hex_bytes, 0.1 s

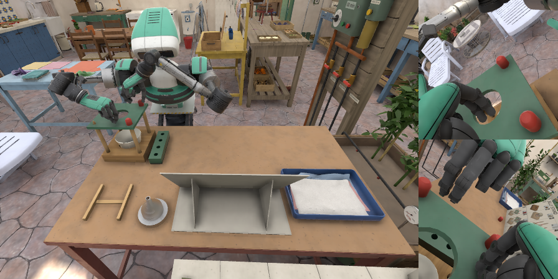R -430 461 716, 20 98 0, 98 -20 -2, 0, tips 15 41 124, 23 50 125, 6 50 125, -10 42 61, -22 40 55. L -351 424 820, -6 100 -2, 100 6 4, 42, tips 15 -18 125, 24 -76 126, 6 -75 125, -10 -40 66, -22 -39 59. Base. Camera 696, -2 63 77, 100 3 0

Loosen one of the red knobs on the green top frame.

800800800800800800FFF80080080080080080080080080080080080080080080070A7EE80E8238138248ED800800800800800800800800800800800800800800800800800800
